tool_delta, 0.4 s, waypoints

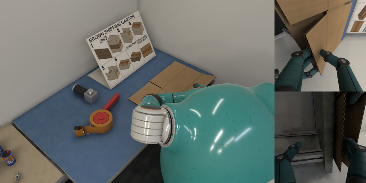R 380 1007 1054, -78 -11 61, 8 -99 -7, 101, tips 0 -60 146, 12 58 147, -12 58 147. L 308 929 975, -20 62 76, -38 -77 52, 0, tips 0 6 144, 12 -8 147, -12 -9 146. Base. Camera 1786, 0 69 73, 100 0 0

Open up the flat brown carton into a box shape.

R501510498501500497483t500512500i500489500m500488500 L499504494499500499501t500478487i500520489m500520490 B500500500
